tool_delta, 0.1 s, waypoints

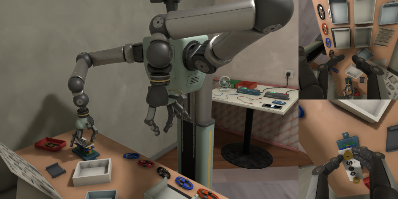R -357 548 1037, 1 100 1, -82 1 -57, 25, tips 0 -22 145, 23 17 144, 0 21 147, -23 82 144. L 24 300 625, -1 100 -1, -79 -1 -61, 18, tips 0 18 145, 23 -103 129, 0 -17 147, -23 -103 129. Base. Camera 645, -2 30 95, 100 5 0

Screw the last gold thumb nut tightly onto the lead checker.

R501505498500499398505t500498499i500504502m500502500r500512493 L499500500500499500501t500501501i500500500m500499500r500500500 B500500500
